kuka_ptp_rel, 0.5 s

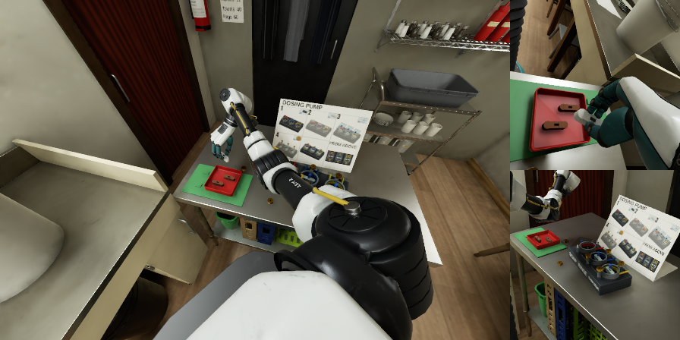R joints 50 21 61 60 -115 -85, 541 -287 155, 0 9 -100, -5 99 9, 11, tips 15 34 123, 23 60 125, 6 60 124, -10 43 56, -22 42 51. Torso joints 444. Base. Head -40 50. Camera 52 -54 682, 49 -41 -77, -64 -77 0

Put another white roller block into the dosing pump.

PTP_REL {A1 -0.06, A2 0.09, A3 0.08, A4 0.12, A5 -0.02, A6 0.01}
GRIP(0.0)
SET_base({forward 20.6, left 20.6, turn_left -14.19})
